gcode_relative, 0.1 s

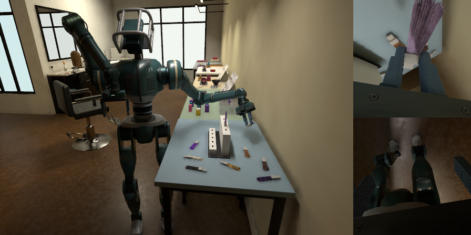R 259 -127 260, 0 0 -100, 0 -100 0, 110. L 220 650 128, 68 1 -74, 60 58 55, 21. Base. Camera 1306 48 619, -92 13 -36, 15 99 -2

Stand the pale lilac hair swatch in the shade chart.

T2 G91 G1 X5.8 Y-0.3 Z13.5 A6.9 B-0.8 C-2.9 S10.0
